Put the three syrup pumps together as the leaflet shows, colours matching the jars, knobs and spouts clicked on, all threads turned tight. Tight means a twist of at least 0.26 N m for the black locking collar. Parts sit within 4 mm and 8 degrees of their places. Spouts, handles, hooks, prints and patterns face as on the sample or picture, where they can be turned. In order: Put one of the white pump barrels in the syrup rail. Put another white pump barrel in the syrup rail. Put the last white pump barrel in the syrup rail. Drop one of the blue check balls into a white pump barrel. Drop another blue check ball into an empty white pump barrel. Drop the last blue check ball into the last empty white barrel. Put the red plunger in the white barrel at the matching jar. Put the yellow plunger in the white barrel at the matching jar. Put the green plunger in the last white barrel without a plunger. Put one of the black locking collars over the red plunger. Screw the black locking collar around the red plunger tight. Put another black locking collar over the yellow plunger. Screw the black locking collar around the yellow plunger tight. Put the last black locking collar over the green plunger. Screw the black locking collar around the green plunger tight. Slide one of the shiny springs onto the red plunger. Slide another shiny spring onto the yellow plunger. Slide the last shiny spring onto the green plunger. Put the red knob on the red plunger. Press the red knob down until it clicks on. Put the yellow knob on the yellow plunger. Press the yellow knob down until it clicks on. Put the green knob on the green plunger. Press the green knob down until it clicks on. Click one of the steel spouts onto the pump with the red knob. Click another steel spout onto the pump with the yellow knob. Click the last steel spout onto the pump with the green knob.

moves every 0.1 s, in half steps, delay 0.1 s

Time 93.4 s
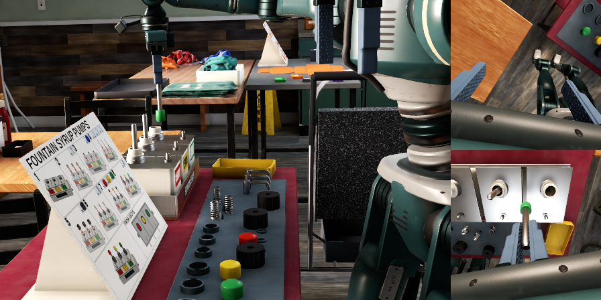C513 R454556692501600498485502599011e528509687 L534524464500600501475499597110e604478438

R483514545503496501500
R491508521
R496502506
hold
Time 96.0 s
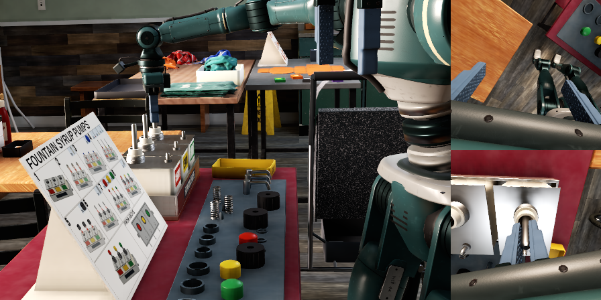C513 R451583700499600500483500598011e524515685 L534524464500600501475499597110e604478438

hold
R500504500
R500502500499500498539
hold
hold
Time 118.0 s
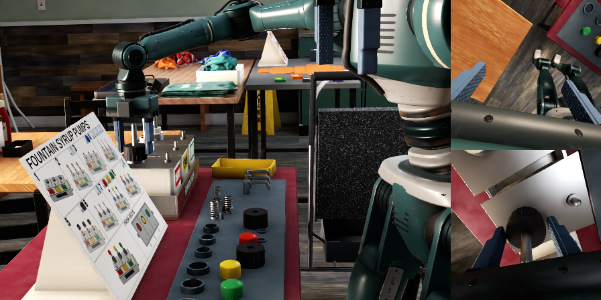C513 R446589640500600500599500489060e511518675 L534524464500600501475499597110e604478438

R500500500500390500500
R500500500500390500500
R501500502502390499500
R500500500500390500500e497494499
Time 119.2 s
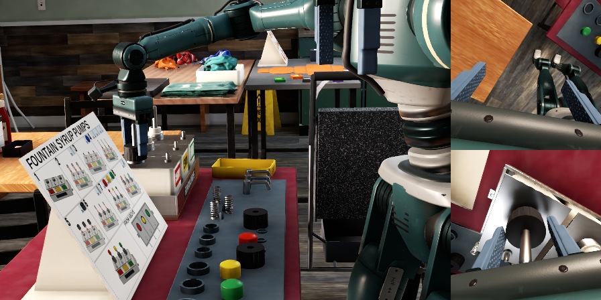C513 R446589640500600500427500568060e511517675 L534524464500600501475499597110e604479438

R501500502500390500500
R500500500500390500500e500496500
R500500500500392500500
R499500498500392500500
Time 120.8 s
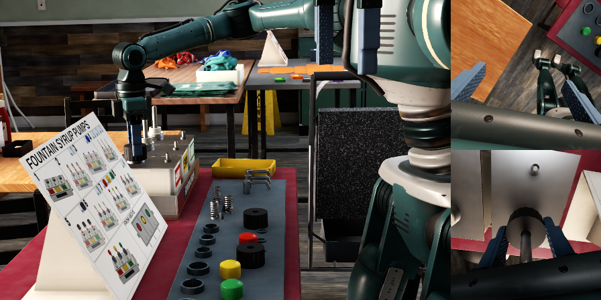C513 R446589640500600500511500401050e510517675 L534524464500600501475500597110e604479438

R500500500500610500500
R500500500500610500500
R500500500500610500500
R500500500500610500500e503496501
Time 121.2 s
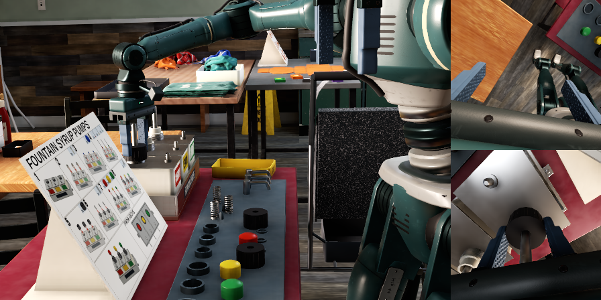C513 R446589640500600500433500425050e511518675 L534524464500600500475500597110e604479438

R500500500500610500500
R500500500500610500500
R500500500500608500500
R500500500500608500500e497496499
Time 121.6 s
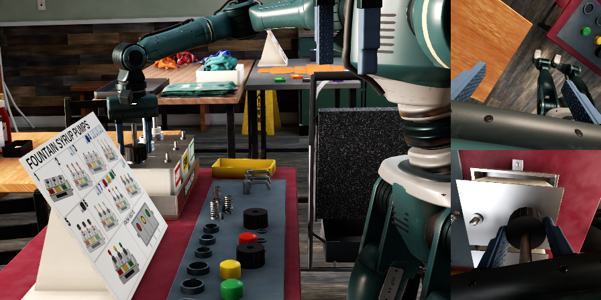C513 R446589640500600500400500499050e511518675 L534524464500600500475500597110e604478438

R500500500500610500500
R500500500500610500500
R500500500500610500500
R500500500500610500500
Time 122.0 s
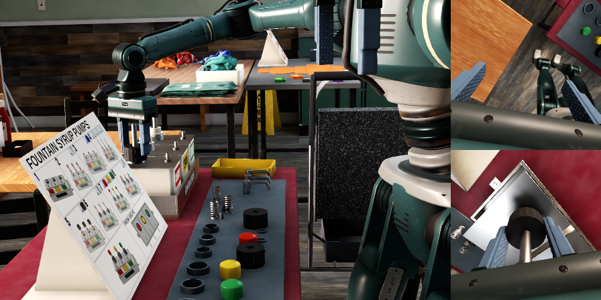C513 R446589640500600500432500573050e511518675 L534524464500600501475499597110e604479438

R500500500500610500500e500496500
R500500500500610500500
R500500500500610500500
R500500500500610500500
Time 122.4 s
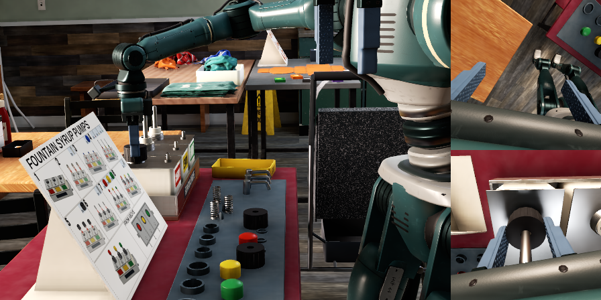C513 R446589640500600500509500600050e511518675 L534524464500600500475500597110e604478438

R500500500500610500500
R500500500500610500500e497496499
R500500500500610500500
R500500500500610500500
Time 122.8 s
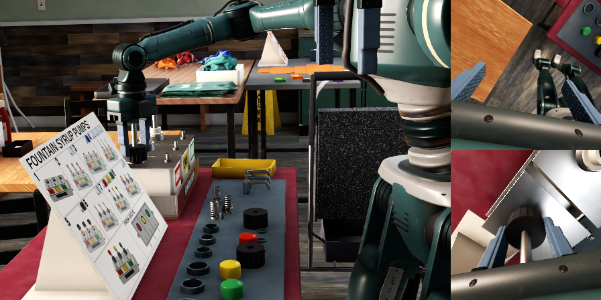C513 R446590640500600500580500560050e511518675 L534524464500600501475499597110e604478438

R500500500500608500500
R500500500500608500500
R500500500500610500500e497498499
R500500500500610500500
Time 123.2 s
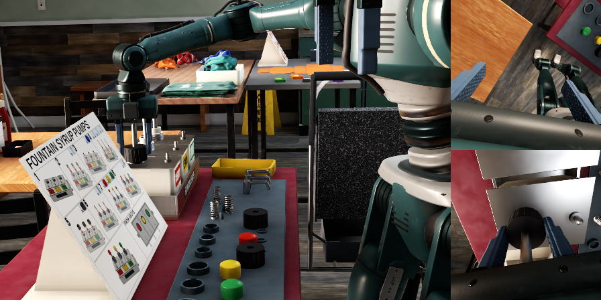C513 R446590640500600500598500482050e511518675 L534524464500600501475499597110e604478438

R500500500500602500500
R500498500500564500500
hold
R500498500500504500500
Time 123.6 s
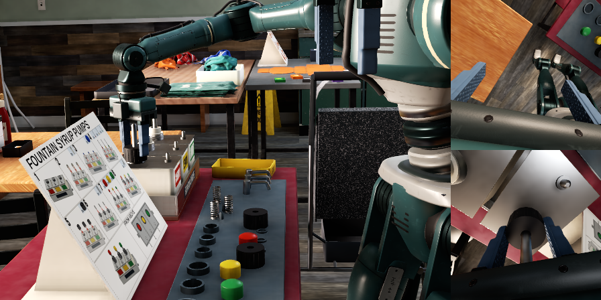C513 R446590640500600500571500430050e511519675 L534524464500600501475499597110e604478438

hold
hold
hold
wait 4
R502496499500498500510
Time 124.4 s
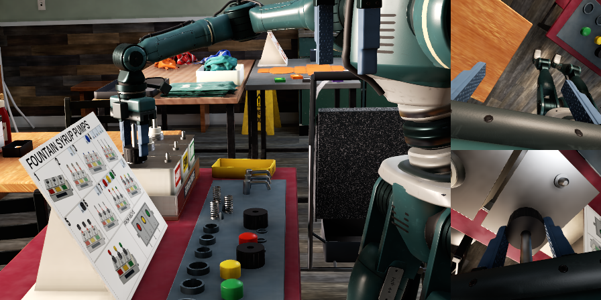C513 R446590640500600500571500429050e511519675 L534524464500600501475500597110e604478438

R502496499500488500500
R500500500500450500500e497494499
R500502500500412500500
R500500500500394500500
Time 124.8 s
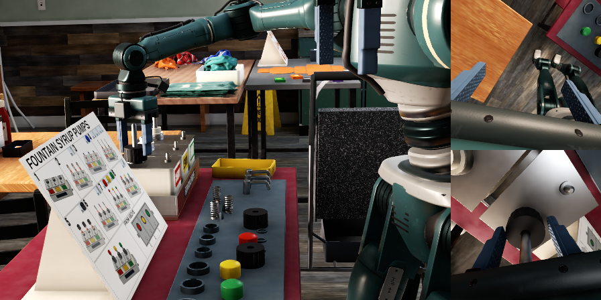C513 R446589640500600500591500459060e511518675 L534524464500600501475499597110e604478438

R500500500502390499500
R500500500500390500500
R500500500500392500500e497494499
R500500500500392500500
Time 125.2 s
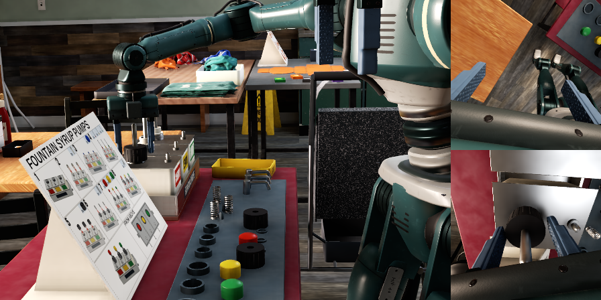C513 R446589640500600500592500540060e511518675 L534524464500600501475500597110e604478438

R500500500500390500500
R501502502500390500500
R501500502500390500500
R500500500502390499500e500496500
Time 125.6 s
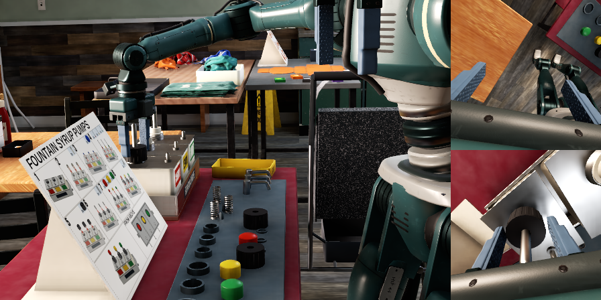C513 R446589640500600500532500595060e511518675 L534524464500600501475499597110e604478438

R499500498502390499500
R499500498500390500500
R500500500500392500500
R501500502500392500500e497496499
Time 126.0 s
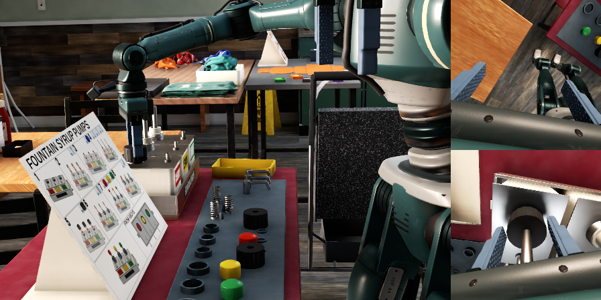C513 R446589640500600500451500587060e511518675 L534524464500600501475499597110e604479438

R500500500500390500500
R500500500500390500500
R500500500502390499500
R500500500500390500500
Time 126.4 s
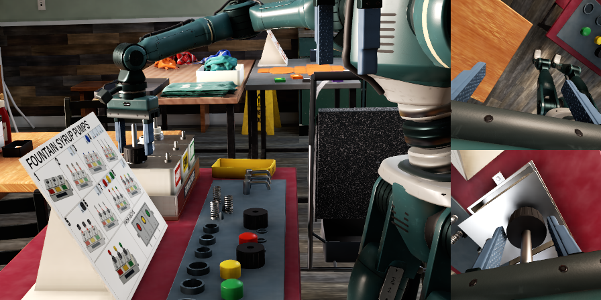C513 R446589640500600500403500522060e511518675 L534524464500600500475500597110e604478438

R500500500500392500500e497494499
R500500500500392500500
R500500500500390500500
R500500500500390500500
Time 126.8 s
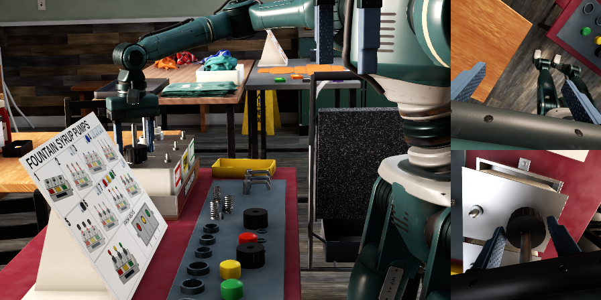C513 R446589640500600500418500443060e511517675 L534524464500600501475499597110e604478438

R500500500500390500500
R500500500500390500500e497496499
R500500500500390500500
R500498500500390500500
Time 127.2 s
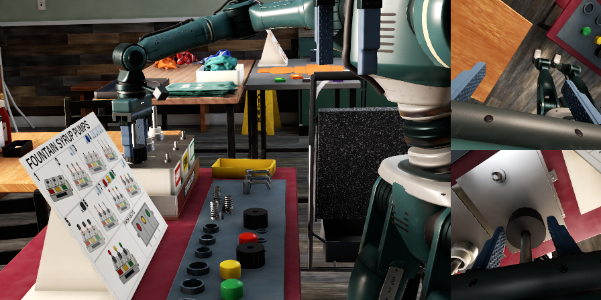C513 R446589640500600500487500401060e510517675 L534524464500600501475499597110e604478438

R500500500500400500486
R500500500500440500500
R500500500500490500500
R500500500500544500500
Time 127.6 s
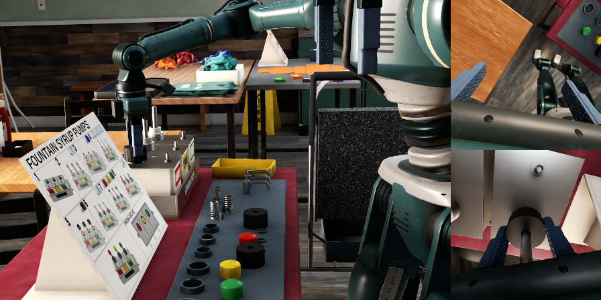C513 R446589640500600500532500405050e511518675 L534524464500600501475499597110e604478438

R500500500500588500500e497494499
R500500500500606500494
R500500500500608500500
R500500500500608500500
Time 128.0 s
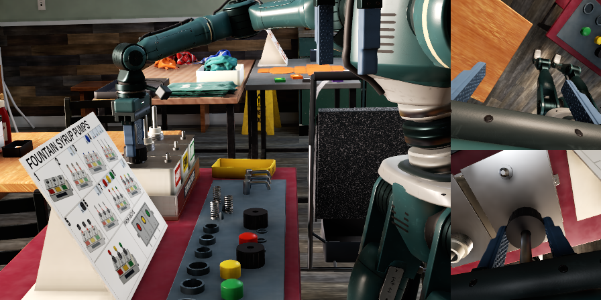C513 R446589640500600500460500408050e510517675 L534524464500600501475499597110e604478438

R500500500500610500500
R500500500500610500500e497496499
R500500500500608500500
R500500500500608500500
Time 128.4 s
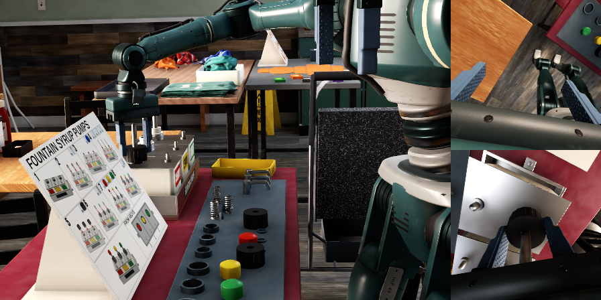C513 R446589640500600500406500467050e510517675 L534524464500600501475499597110e604478438

R500500500500610500500
R500500500500610500500
R501500502500612500500e497496499
R501502502502614499500
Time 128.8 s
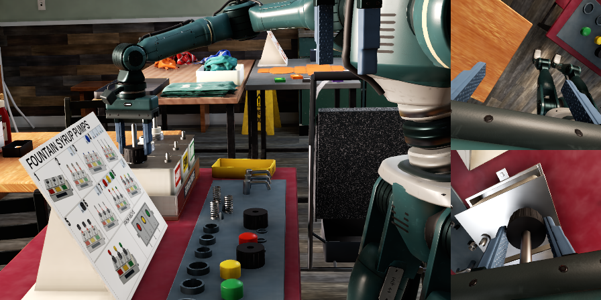C513 R446589640500600500411500545051e510518675 L534524464500600500475500597110e604478438

R502502499500614500500
R502502499500614500500
R502502499500616500500
R502500499500616500504e497498499
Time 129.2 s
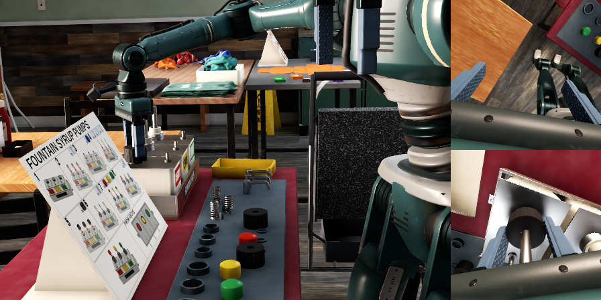C513 R446590640500600500472500596051e511518675 L534524464500600501475500597110e604478438

R500500500500616500500
R500500500501614502500
R500500500501616502500
R500500500500614500500e497500499
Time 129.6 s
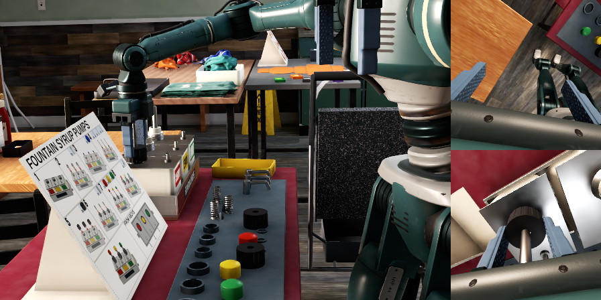C513 R446590640500600500552500585051e511518675 L534524464500600501475499597110e604478438

R498500501500616500500
R500500500500614500500
R500500500500608500500e500496500
R501500502500568500500
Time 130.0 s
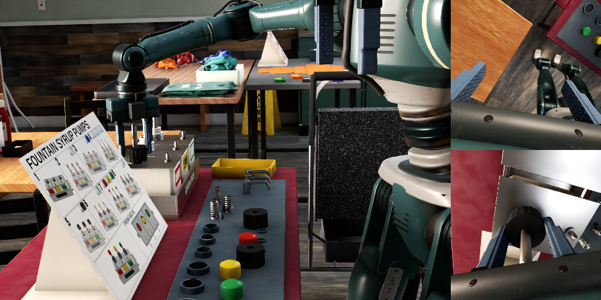C513 R446590640500600500598500522051e510518675 L534524464500600501475499597110e604478438

R501500502500528500500
hold
R501502502500504500500
R501502502500510500504
